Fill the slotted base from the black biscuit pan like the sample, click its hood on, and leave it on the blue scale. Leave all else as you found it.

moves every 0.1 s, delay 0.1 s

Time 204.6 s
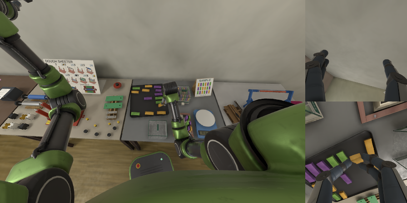C557 R528672353496600493475492404018t500481645i512520647m488512645e548657266 L376514375461472588478595521126t500575645i512426647m488426647e408598308 E486557

R549490434498501466500i500493498m500501500
R548493437498501465500t500504499
R545496442497501464500i500493498
R539499452497500466500t500503499m500501500
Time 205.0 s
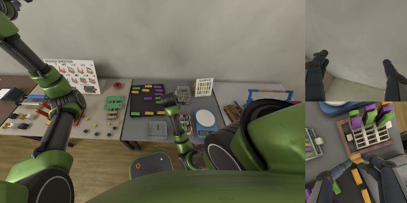C557 R544666337528596492473500404018t500482645i512521647m488513645e555654255 L378511376461472587478595521126t500575645i512426647m488426647e410594309 E486557

R532502464498500470500i500494498m500501500
R524504475499500476500
R517505485499500483500i500493498
R511504491499500489500t500502499i500494498m500501500
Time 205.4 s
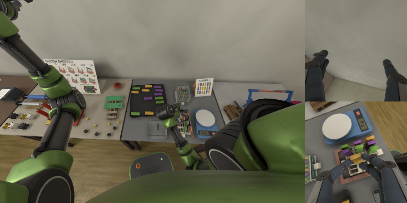C557 R556666323559580490474507404019t500481645i512521647m488514645e563653244 L378511376461472587478595521126t500575645i512426647m488426647e410594309 E486557

R506503495499500494500
hold
hold
R501500499
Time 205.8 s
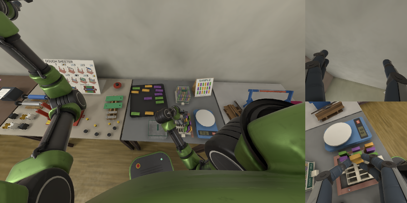C557 R559667321567573489475509404020t500480645i512520647m488514645e565652242 L378511376461472587478595521126t500575645i512426647m488426647e410594309 E486557

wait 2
R501501500
R501502500
R501503500
R501504500
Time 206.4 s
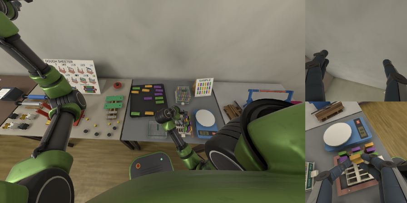C557 R560667321567573489475509404020t500480645i512520647m488514645e565652242 L378511376461472587478595521126t500575645i512426647m488426647e410594309 E486557

R501505499501500500500
R501506499
R500506498502500500500
R500506498502500500500
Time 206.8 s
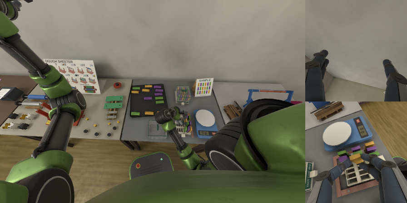C557 R560669321567573490475509404020t500480645i512520647m488515645e565652241 L378511376461472587478595521126t500575645i512426647m488426647e410594309 E486557

R500506497503500500500
R501506497503500500500
R501506496504500500500
R500506497504500500500
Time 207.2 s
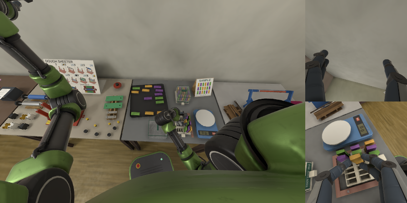C557 R560671321567574492475512404020t500480645i512520647m488515645e566652240 L378511376461472587478595521126t500575645i512426647m488426647e410594309 E486557

R500506497
R500506497503500500500
R501505498
hold
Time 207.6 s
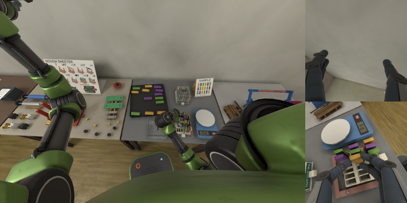C557 R560673320567574494475516405020t500480645i512520647m488515645e568651238 L378511376461472587478595521126t500575645i512426647m488426647e410594309 E486557

hold
R500500499
R500500499
hold
Ri500496499
Rt500501500i500499500
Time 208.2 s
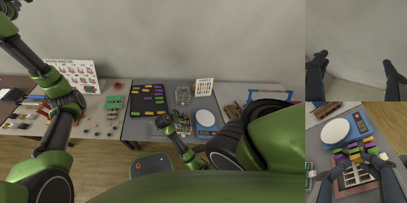C557 R560674320567574495475517405020t500480645i512520647m488515645e569651238 L378511376461472587478595521126t500575645i512426647m488426647e410594309 E486557

Rt500499500i500501500m500501500
Rt500498500i500502500m500503500
Rt500496500i500503500m500504500
Ri500503500m500504500
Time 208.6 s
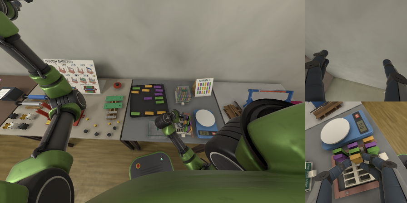C557 R560674320567574495475517405023t500479645i512522647m488516645e569651238 L378511376461472587478595521126t500575645i512426647m488426647e410594309 E486557

Ri500501500m500505501
Rm500504501
R500499499m500504501
R497496498
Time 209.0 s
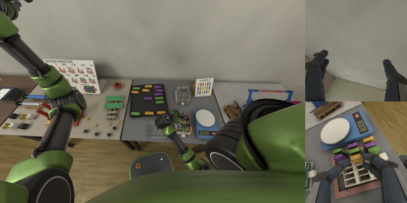C557 R560674320567574495475517405029t500476646i512524647m488521646e569651238 L378511376461472587478595521126t500575645i512426647m488426647e410594309 E486557

R493491499500500501500
R488484508501500505500
R483479520501501511500
R476481535502501519500
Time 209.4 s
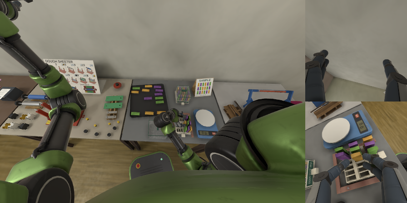C557 R557671321565576496474516405030t500476646i512524647m488523646e568651239 L378511376461472587478595521126t500575645i512426647m488426647e410594309 E486557

R469486546502502527500
R462492557503501531500
R457495563504502533500
R454498567504501532500
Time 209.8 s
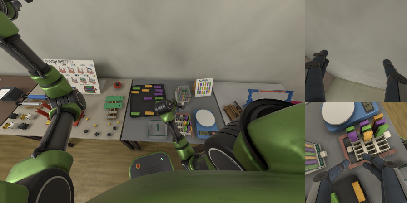C557 R546667337540592496468510406030t500476646i512524647m488523646e557654252 L378511376461472587478595521126t500575645i512426647m488426647e410594309 E486557

R453500568504501531500
R453503568504501530500
R453505568504502530500
R453507568503502530500
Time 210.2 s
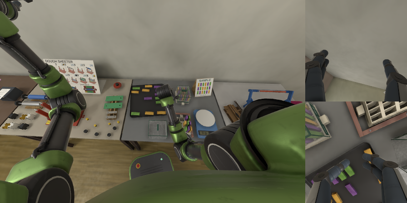C557 R527671358506600499464501407030t500476646i512524647m488523646e546657268 L376514375461472588478595521126t500575645i512426647m488426647e408598308 E486557

R453508568503502530500
R453510568504502531500
R453512567504502532500
R455515563504502534500
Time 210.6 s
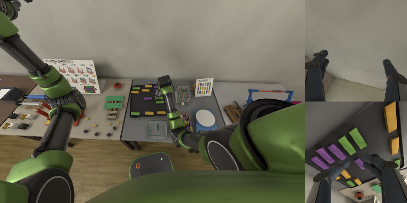C557 R510674381472596502464491407030t500476646i512524647m488523646e542652285 L376514375461472588478595521126t500575645i512426647m488426647e408598308 E486557

R459516558504502535500
R468517546504502532500
R477517534504502528500
R486515521503502521500
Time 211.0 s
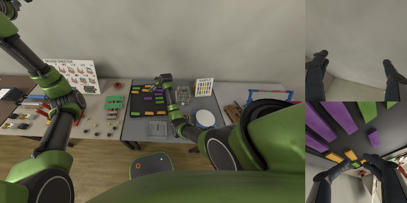C557 R496679399439579506467481407030t500476646i512524647m488523646e542648296 L376514375461472588478595521126t500575645i512426647m488426647e408598308 E486557

R491513512502502515500
R496509505502501509500
hold
hold
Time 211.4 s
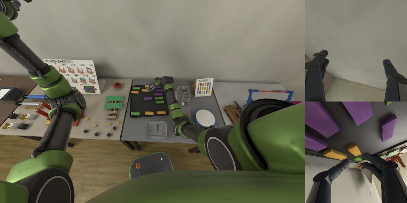C557 R493682404427567508469478407030t500476646i512524647m488523646e544647298 L376514374461472588478595521126t500575645i512426647m488426647e408598308 E486557

hold
hold
R500502499500499500500
R500504499500497500500
